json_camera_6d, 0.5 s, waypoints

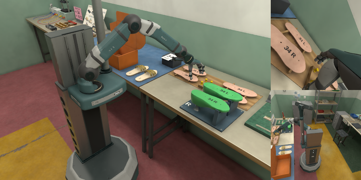R 410 -102 1351, 25 88 40, 82 -42 40, 82, tips 15 -2 124, 24 95 125, 7 95 125. Base. Camera 748, -4 -83 -55
{"arm": {"position": [0.410, -0.102, 1.351], "rotation": [-0.518, -0.229, 0.824, 0.818, -0.416, 0.398], "gripper": 0.082, "thumb": [0.015, -0.002, 0.124], "index": [0.024, 0.095, 0.125], "middle": [0.007, 0.095, 0.125]}, "base": [0.000, 0.000, 0.000]}

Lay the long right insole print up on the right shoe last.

{"arm": {"position": [0.371, -0.141, 1.437], "rotation": [-0.524, -0.378, 0.763, 0.845, -0.339, 0.413], "gripper": 0.082, "thumb": [0.015, -0.002, 0.124], "index": [0.024, 0.094, 0.125], "middle": [0.007, 0.095, 0.125]}, "base": [0.000, 0.000, 0.000]}
